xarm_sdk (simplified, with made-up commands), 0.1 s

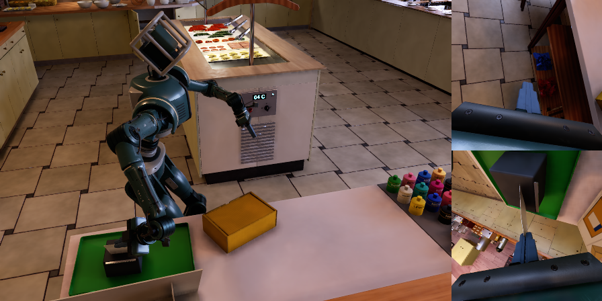R -6 -668 938, -77 27 -57, 14 -81 -58, 0. L 460 150 899, 49 -22 -84, -12 -98 18, 0. Base. Camera 375 -1546 1790, -3 87 -50, 100 3 -2
right.set_servo_cartesian([-5.9, -668.2, 937.8, -134.9, 35.7, 40.5])
right.set_gripper_position(1)
left.set_servo_cartesian([459.6, 149.6, 899.3, 167.8, -30.2, -0.6])
left.set_gripper_position(0)
base.move(0.0, 0.0, 0.0)

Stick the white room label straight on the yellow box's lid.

right.set_servo_cartesian([-6.0, -669.2, 953.8, -134.9, 35.7, 40.0])
right.set_gripper_position(0)
left.set_servo_cartesian([459.5, 149.6, 899.1, 167.8, -30.2, -0.6])
